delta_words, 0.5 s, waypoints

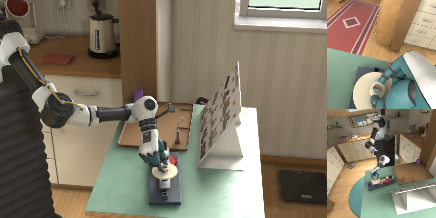R 1 1034 1380, 41 90 -14, -26 -3 -96, 12, tips 15 28 124, 15 65 125, 6 45 63, -10 43 56, -22 42 51. Base. Camera 1130, 0 50 87, 100 0 0

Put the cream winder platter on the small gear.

R down 4 near 1 tipaway 0 close 12t501507499i501494498m500500500r500500500l501500500 B500500500
